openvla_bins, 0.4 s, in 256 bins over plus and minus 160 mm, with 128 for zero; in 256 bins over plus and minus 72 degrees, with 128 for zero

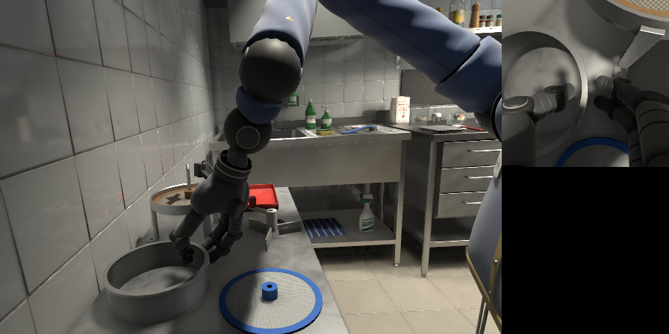R -98 162 589, -35 84 41, 72 -4 69, 26, tips 0 -26 176, 15 23 177, -15 23 178. Camera 1147, -5 -97 -22

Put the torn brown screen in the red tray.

127 111 124 128 128 128 64 128 124 128 128 131 128 128 132 128
